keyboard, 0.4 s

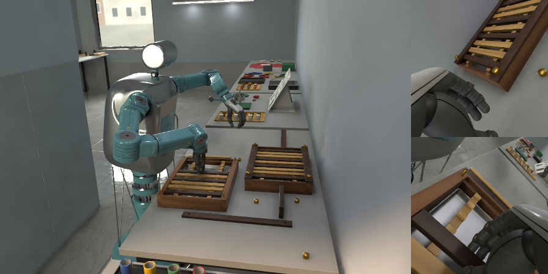R -46 630 1389, 0 100 -2, 20 2 98, 18, tips 16 28 124, 24 61 126, 7 61 125. L 139 548 1765, 0 100 0, -85 0 53, 25, tips 15 -26 124, 23 -67 125, 6 -67 125. Base. Camera 686, -1 33 95, 100 4 0

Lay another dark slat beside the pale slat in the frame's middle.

R> z6 thumb 0 -7 1 index 0 5 1 middle 0 5 1
